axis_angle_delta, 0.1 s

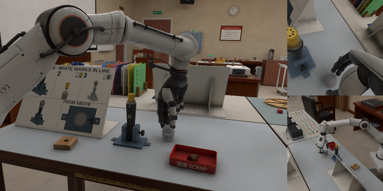R 729 -95 70, -23 -26 -94, 61 71 -35, 58, tips 21 27 177, 34 106 178, 9 106 178, -14 57 93, -30 55 85. Camera 40 -477 364, 78 58 -23, 60 -80 3

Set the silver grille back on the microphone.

position: 0.1 0.0 -2.2; rotation: 0.01 -0.97 0.23 0.2; gripper: 5.8; thumb: 0.0 0.0 0.0; index: 0.0 0.0 0.0; middle: 0.0 0.0 0.0; ring: 0.0 0.0 0.0; little: 0.1 0.0 -0.1
